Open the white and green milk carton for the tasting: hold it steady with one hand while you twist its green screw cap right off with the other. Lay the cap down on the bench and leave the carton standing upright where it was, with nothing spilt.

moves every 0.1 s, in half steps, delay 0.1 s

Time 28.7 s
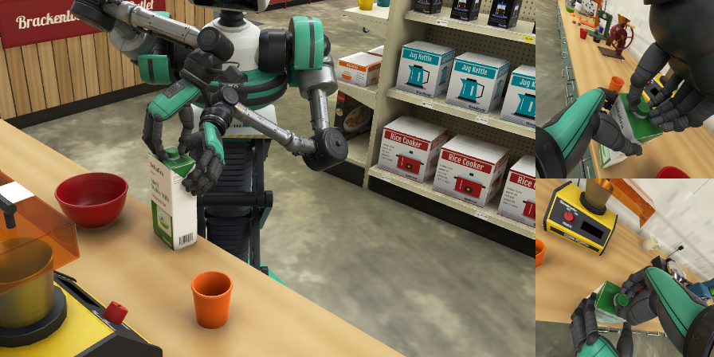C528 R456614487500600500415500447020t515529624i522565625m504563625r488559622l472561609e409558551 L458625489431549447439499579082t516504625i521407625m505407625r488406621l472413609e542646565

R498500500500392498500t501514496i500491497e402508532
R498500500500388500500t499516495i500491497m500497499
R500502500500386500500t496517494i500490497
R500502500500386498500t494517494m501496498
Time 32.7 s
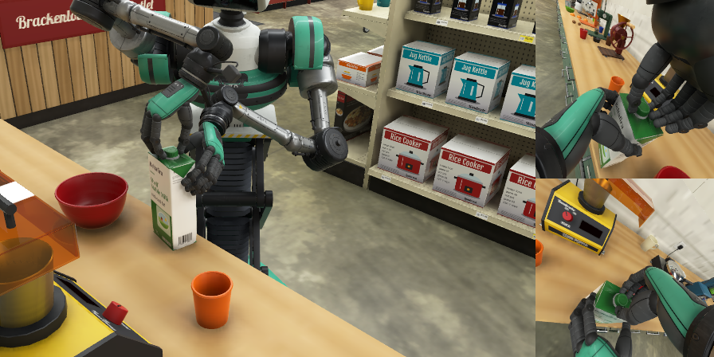C528 R455614487500600500415500447021t514527625i521565626m503562626r487561622l472565610e409557552 L458625489431549447439499579082t515505625i522408626m505407626r488407622l472413609e542646565

Rt502518494i499491497m501497498
Rt504534486i499482493m501492497
Rt506543478i499476490m500488495
Ri499475490
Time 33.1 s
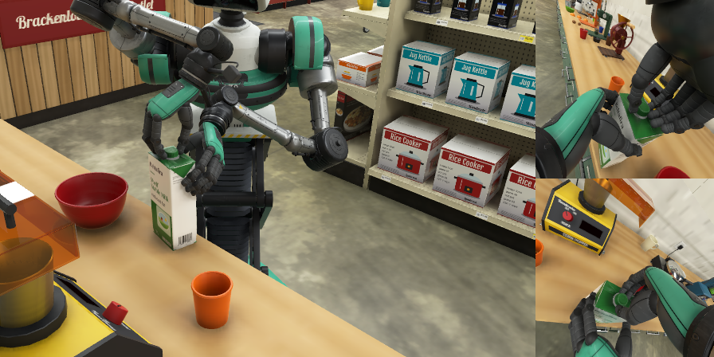C528 R455614487500600500415500447018t515529624i521565626m504561625r487558622l473559610e409558552 L458625489431549447439499579082t515505625i522408626m504407626r488407622l472413609e542646565

Ri499474489r500499500
hold
Rt506540479
R499500498500492498500t506539481i497475490
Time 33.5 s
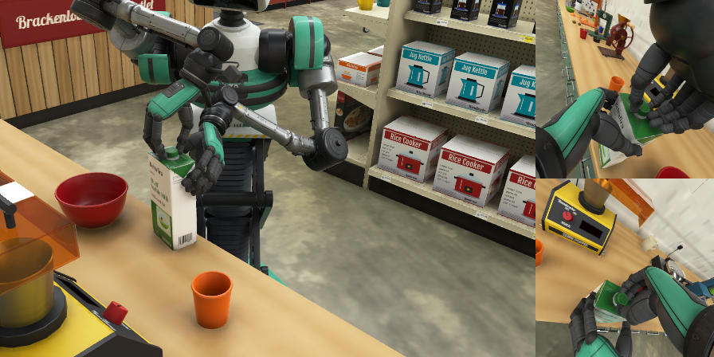C528 R455614487499600500415499447016t515531624i523565626m503560625r487557622l473559610e409557552 L458625489431549447439499579082t515505625i522408626m504407626r488407622l472413609e542646565

R497500497500456498500t505537482
R497500497500416498500m502490496
R496500499500394500500t504536483i499476491
R498500500500394500500t500536483m502493497
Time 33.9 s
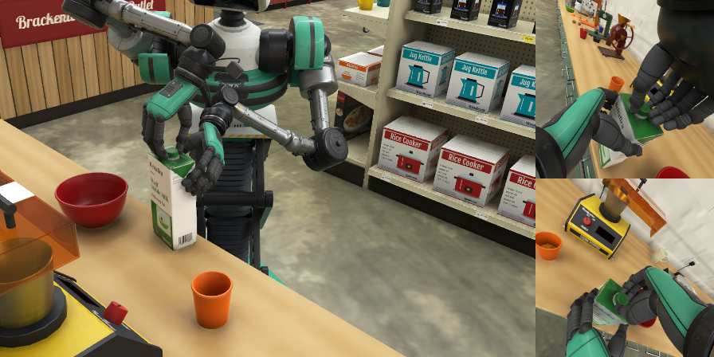C528 R455614487500600500428500431017t517531624i520565626m503559625r487557622l473559610e401558554 L458625489431549447439499579082t516505625i522408626m504407626r488407622l472413609e542646565

R502500499500430500500t495535483m501494497
Rt491534484i503474490m500496498
Rt490532485i504477491
Rt489531486i503477492
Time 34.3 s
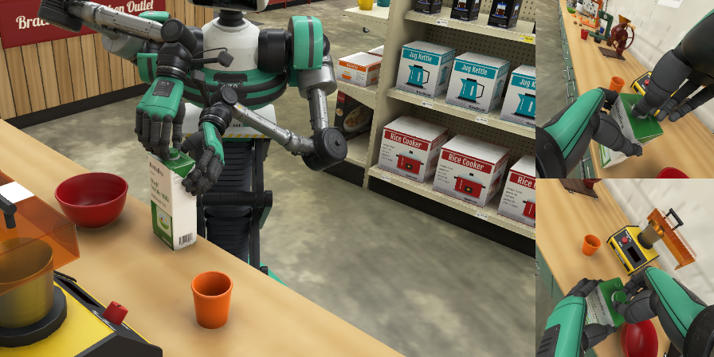C528 R454614487499600499477499403014t525533623i517566626m504556624r487557622l473559610e388561558 L458625489432549446438500578082t516505625i522407626m504407626r488407622l472413609e542646565

R503502497t488530486m501498499
R503502497502496499500t487530486i500477492
Rt487530486
Lt494456499i499528498m501519498
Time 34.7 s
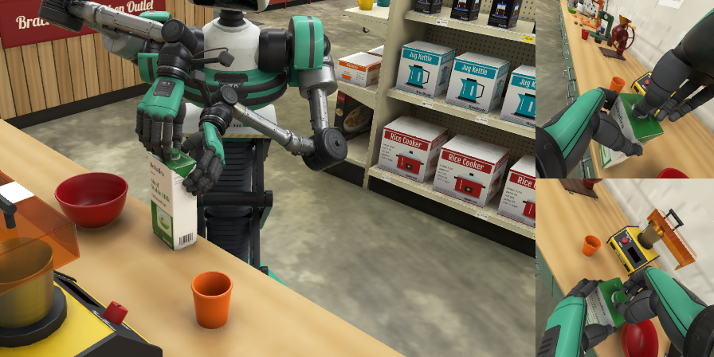C528 R455614487499600499477499403014t524532624i520567626m504556624r487557622l473559610e388561558 L458625489432549446438500578082t517505625i522407626m504407626r488407622l472413609e542646565

Rt486530486
hold
hold
R504502499500484498500t511527488i499477492m500494497r500498500l500497500
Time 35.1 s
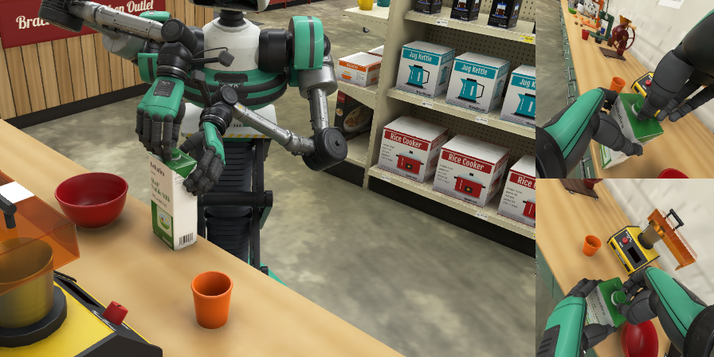C528 R455613487499600499477499403007t507538621i521565626m504555624r487557622l473559610e388562558 L458625489432549446438500578082t516505625i521407625m505407626r488407622l472413609e542646565

R506500501500472498500t513513495i499483494e484504508
R505500503502478499500t511508497m500489496r500497500
Rt509507498i501486495l500498500
Rt508504499i501487495m500489496r500498500l500498500
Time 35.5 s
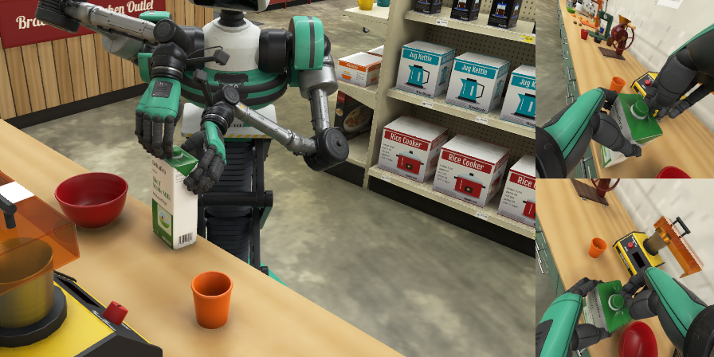C528 R454614486500600499489499401000t509554615i519557624m504560626r487554622l473556610e386562559 L458625490431549446438500579083t514505624i521408625m505407626r488407622l472413609e543646566

Rt508502501i500489497r500498500l500498500
Rt507497503i500492498m500492497l500498500
R501494502t507493504i500494498m500493497 Lt498456499m500518498
R500486500t506491504i500495498m500494497
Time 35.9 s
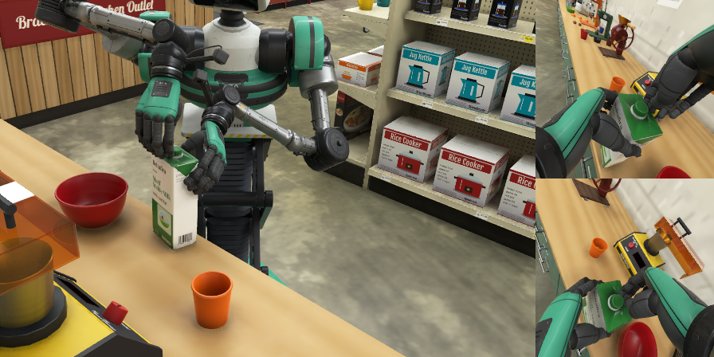C528 R454613486500600500489500401000t509553617i520557625m504559626r487552622l473554610e386562559 L459625490431549447439500579083t513505624i521408625m505407626r488407622l472413609e543646566

R502480500t506486505i500500499m500499498r500505500l499505500
R505480503500498500500t504477506i500510501m500510500r500515500l497514501 Lt499456500
R511484505t504472505i500516500m500516500r500520500l498519500
R513492505500506500500t502478503i500515501m500515501r500513499l500514500
